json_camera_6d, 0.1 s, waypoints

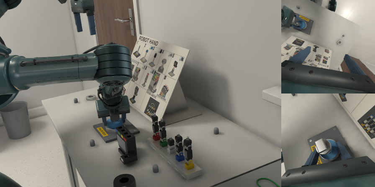R -97 99 1251, -1 56 83, 98 -17 13, 56. L -217 -252 1356, 10 93 36, -56 -24 79, 110. Base. Camera 567, -10 -93 -36
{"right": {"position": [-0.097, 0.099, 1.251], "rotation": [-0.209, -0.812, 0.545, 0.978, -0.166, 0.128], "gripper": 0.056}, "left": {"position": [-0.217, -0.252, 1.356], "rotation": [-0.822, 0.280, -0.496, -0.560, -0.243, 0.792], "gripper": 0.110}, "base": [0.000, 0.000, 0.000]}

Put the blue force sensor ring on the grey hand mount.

{"right": {"position": [-0.097, 0.101, 1.252], "rotation": [-0.200, -0.810, 0.552, 0.980, -0.160, 0.120], "gripper": 0.073}, "left": {"position": [-0.217, -0.252, 1.356], "rotation": [-0.822, 0.280, -0.496, -0.560, -0.243, 0.792], "gripper": 0.110}, "base": [-0.001, 0.000, 0.000]}
